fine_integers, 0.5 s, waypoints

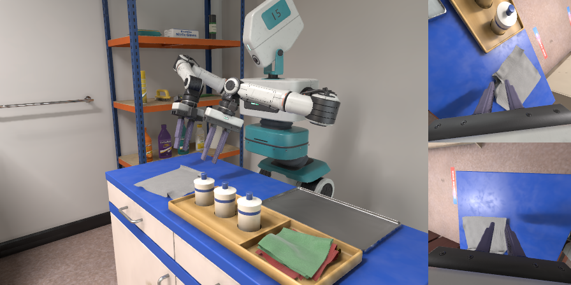R 483 -106 91, 34 11 -93, -94 3 -34, 30. L 493 97 91, 36 -12 -93, 84 -38 37, 30. Base. Camera 1114 934 404, -59 -77 -24, -79 61 -1
48284,-10640,9111,-19774,19963,-2384,2981,49297,9665,9091,23653,15354,3405,2992,0,0,0

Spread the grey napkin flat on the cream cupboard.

48287,-10661,8947,-19914,20052,-1961,2981,49646,9560,9077,26513,11196,4431,2692,7,0,-1
